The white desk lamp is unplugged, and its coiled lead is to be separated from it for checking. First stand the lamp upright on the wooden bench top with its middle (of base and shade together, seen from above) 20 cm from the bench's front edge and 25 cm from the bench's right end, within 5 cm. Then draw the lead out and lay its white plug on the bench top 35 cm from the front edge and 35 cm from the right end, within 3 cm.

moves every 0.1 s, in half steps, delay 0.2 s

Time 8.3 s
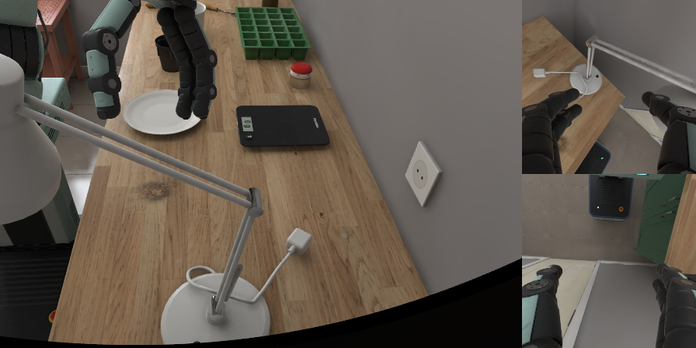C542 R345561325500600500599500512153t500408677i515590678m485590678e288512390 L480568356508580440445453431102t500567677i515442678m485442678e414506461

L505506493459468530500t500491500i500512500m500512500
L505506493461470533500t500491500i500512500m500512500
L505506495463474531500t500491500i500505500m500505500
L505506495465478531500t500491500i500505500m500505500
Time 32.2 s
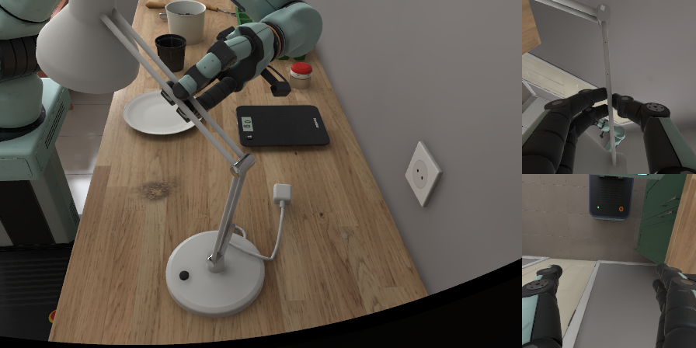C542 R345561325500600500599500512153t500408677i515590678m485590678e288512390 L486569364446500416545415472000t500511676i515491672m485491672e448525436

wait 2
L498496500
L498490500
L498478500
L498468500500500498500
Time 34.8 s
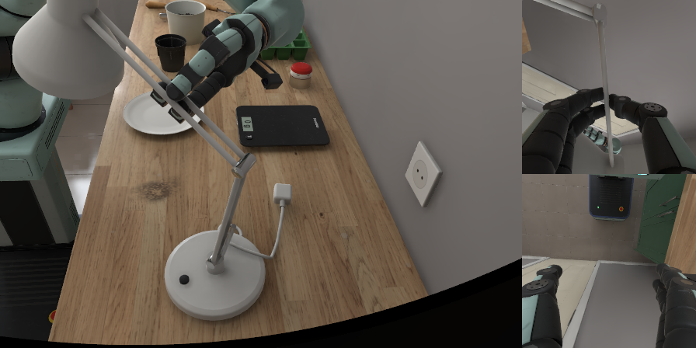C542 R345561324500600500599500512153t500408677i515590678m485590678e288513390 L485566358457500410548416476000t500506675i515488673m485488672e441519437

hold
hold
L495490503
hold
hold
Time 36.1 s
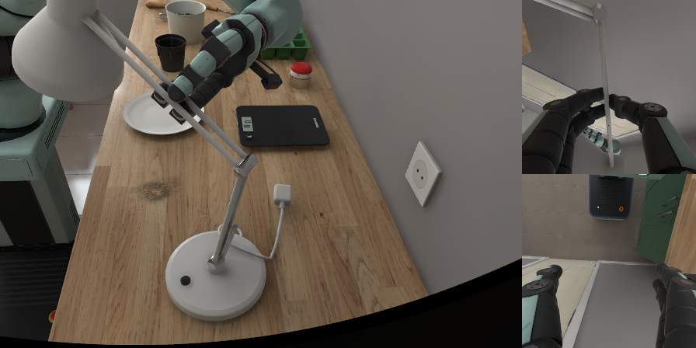C542 R345561324500600500599500512153t500408677i515590678m485590678e288513390 L486566358459500409549416477000t500506675i515488673m485488672e440519437

L498504502500500500500
L498504500
hold
hold
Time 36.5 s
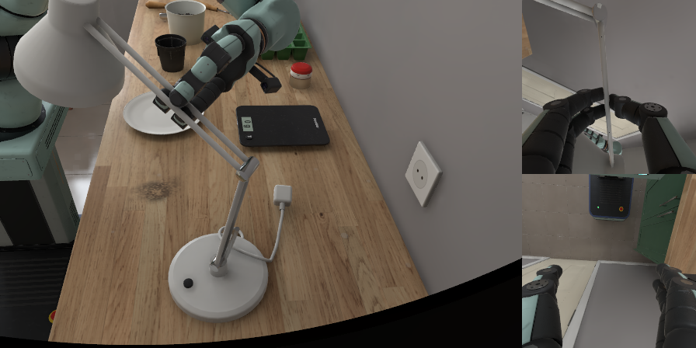C542 R345560325500600500599500512153t500408677i515590678m485590678e288512390 L486568358460500408549415479000t500506675i515488673m485488672e441519437

L498508498t500489495i500512494m500513494
L498508498500500500500t500499500i500501500m500501500
Lt500501500i500499500m500499500
hold
Lt500501500m500500499
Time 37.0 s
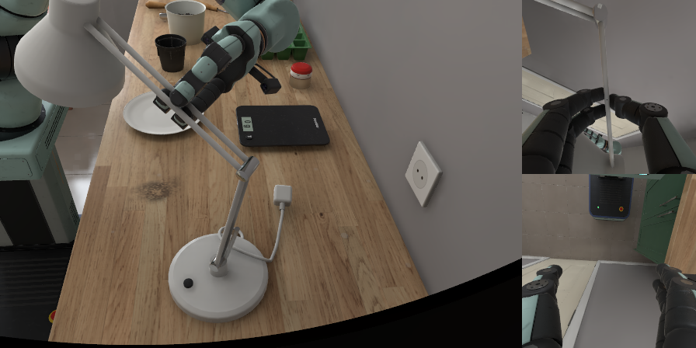C542 R345560325500600500599500512153t500408677i515590678m485590678e288512390 L486568359460499408549415480000t500507675i515487673m485488672e441520437

L500508502i500499500m500499500
L507508521t500505500i500495501m500495501
L518506543504500499500t500515500i500485503m500485504
L528506561512500502500t500524500i500481504m500480505
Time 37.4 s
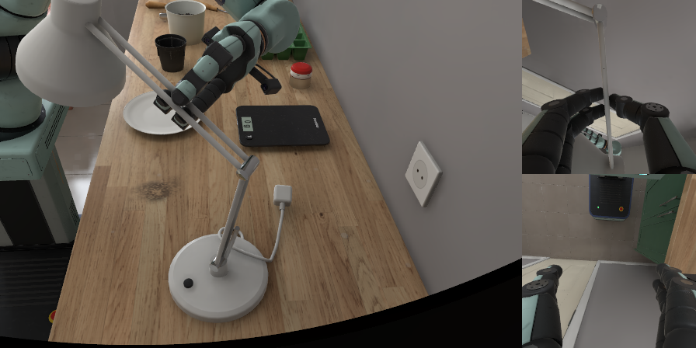C542 R345561325500600500599500512153t500408677i515590678m485590678e288512390 L486568359460499408549415480001t500509676i515485673m485486672e441520437

L532506569521498507500t500523500i500481503m500481504
L534512561531496511500t500516501i500485502m500484502
L531520549538496514500t500510501i500487501m500487501
L529530539542494514500t500509500i500487500m500487500
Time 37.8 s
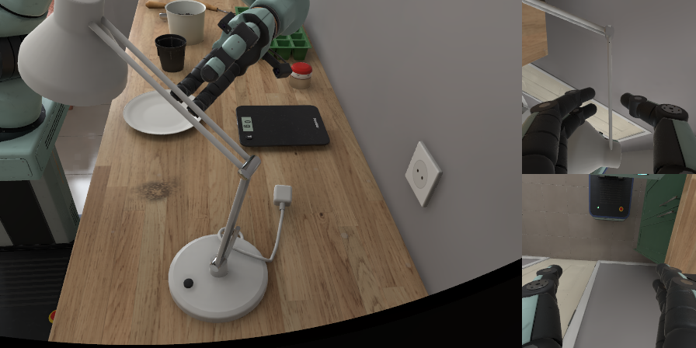C542 R345561325500600500599500512153t500408677i515590678m485590678e288513390 L492570372461508408552419471046t500534676i515465677m485465678e442520440

L530538531542490514500t500510500i500488500m500488500
L529544524542488514500t500511500i500488500m500488500
L527548520543486512500t500509500i500490500m500490500
L530548518543484512500i500495500m500495500
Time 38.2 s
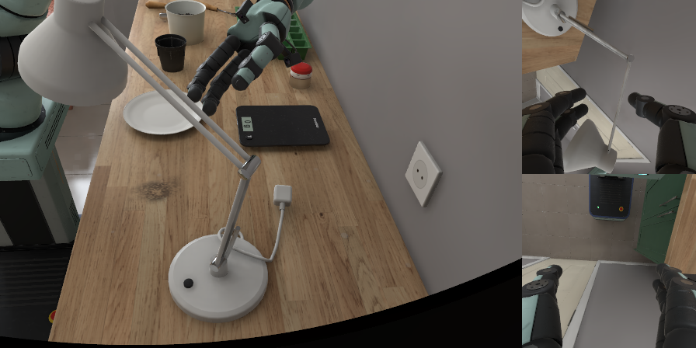C542 R345561325500600500599500512153t500408677i515590678m485590678e288513390 L499577380464530412562437453073t500546676i515450678m485450678e442520440

L530548518543482512500i500499500m500499500
L527548520541482510500i500501500m500501500
L527548520541480508500i500502500m500502500
L528548518539478508500i500503500m500503500
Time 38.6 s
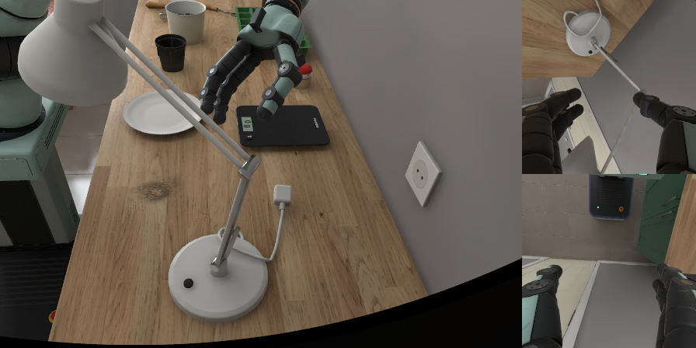C542 R345561325500600500599500512153t500408677i515590678m485590678e288512390 L505588384469553421573460445086t500553676i515444678m485443678e443521438

L528546518539476508500i500503500m500503500
L530548518540474506500i500503500m500503500
L528548518538474503500m500503500
L528550518538474503500
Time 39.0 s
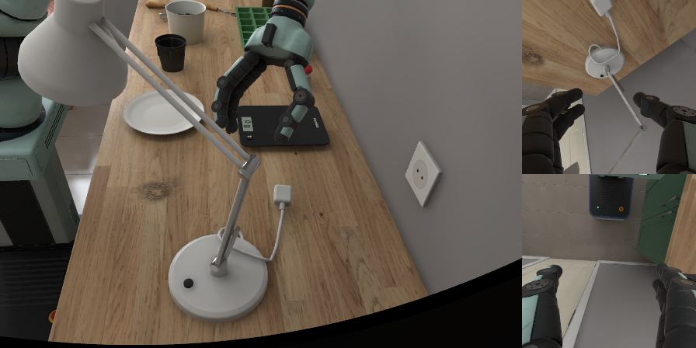C542 R345561325500600500599500512153t500408677i515590678m485590678e288512390 L511599389477572434584481449084t500553676i515447678m485446678e443521434

L528548518536472503500
L528550516536470501500
L528550516536470499500
L528550518535468497500
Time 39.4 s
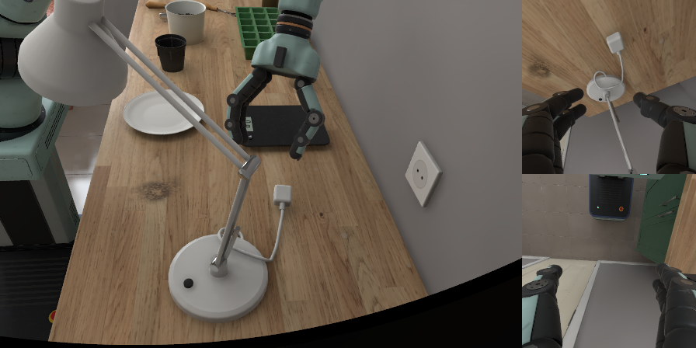C542 R345561325500600500599500512153t500408677i515590678m485590678e288512390 L517610393485586452593496464082t500553676i515448678m485448678e443522428

L528550518533468495500
L528550518529472494500
L526548516523478495500
L517532511513488496500
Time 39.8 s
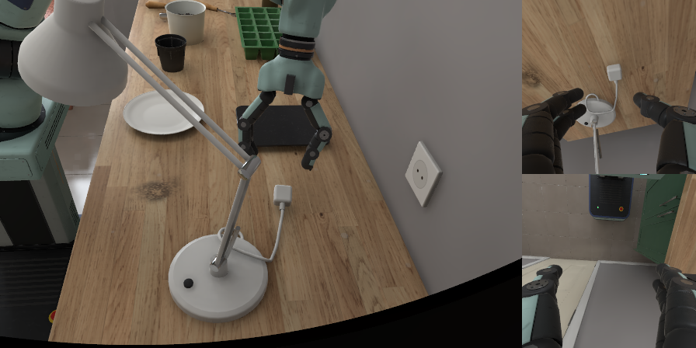C542 R345561325500600500599500512153t500408677i515590678m485590678e288512390 L524621398495596472599501485082t500553676i515448678m485448678e443525420

hold
hold
L498498500500500500500
hold
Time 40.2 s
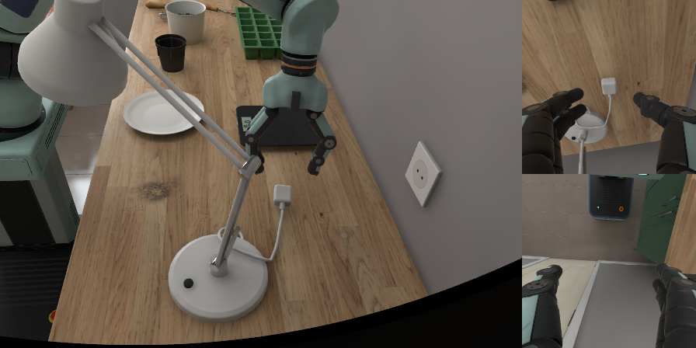C542 R345561325500600500599500512153t500408677i515590678m485590678e288512390 L527626400499598479600500493082t500553676i515448678m485448678e444528414

hold
L498524498500496500500t500496500i500504500m500503500
L499550494500492500500t500495500i500505500m500505500
L499568490500490500500t500495500i500505500m500505500
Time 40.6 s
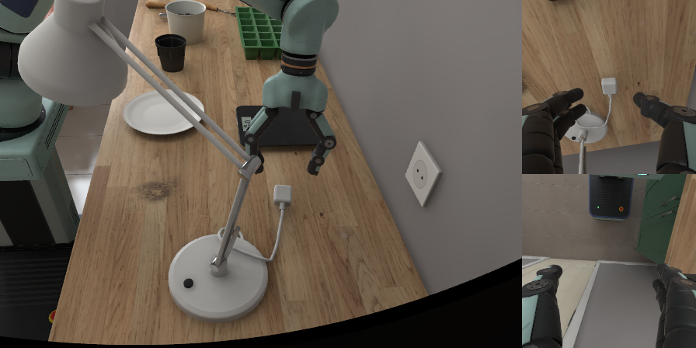C542 R345561325500600500599500512153t500408677i515590678m485590678e288513390 L527626400499598479600500493082t500553676i515448678m485448678e444528414

L501566492500490500500t500495500i500505500m500505500
L499556496t500495500i500505500m500505500
L500542498t500495500i500505500m500505500
L500524498t500495500i500505500m500505500
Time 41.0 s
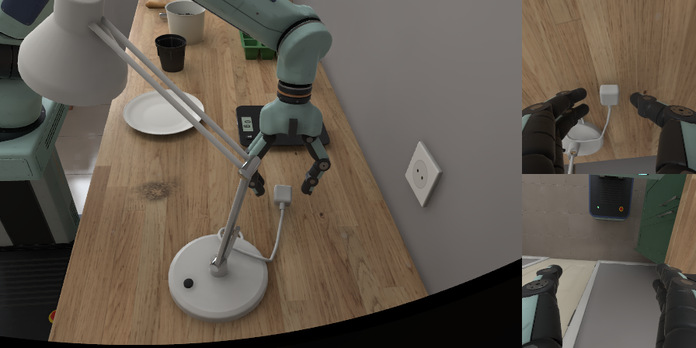C542 R345561325500600500599500512153t500408677i515590678m485590678e288513390 L527640398500598479600500500070t500546676i515454678m485454678e446533410

Lt500495500i500505500m500505500
Lt500495500i500505500m500505500
Lt500495500i500505500m500505500
Lt500495500i500505500m500505500
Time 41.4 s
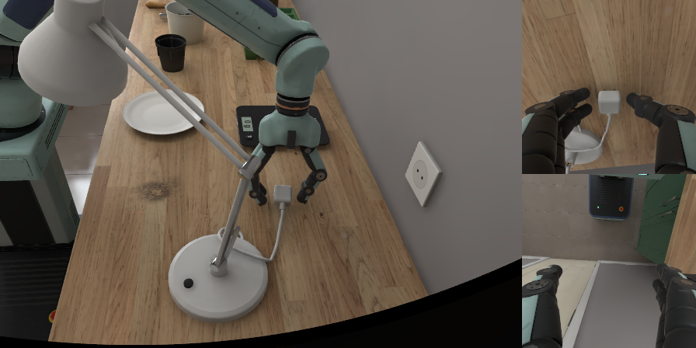C542 R345561325500600500599500512153t500408677i515590678m485590678e288512390 L527645397500598479600500500058t500540676i515460678m485460678e448535408

Lt500495500i500505500m500505500
Lt500495500i500505500m500505500
Lt500495500i500505500m500505500
Lt500495500i500505500m500505500
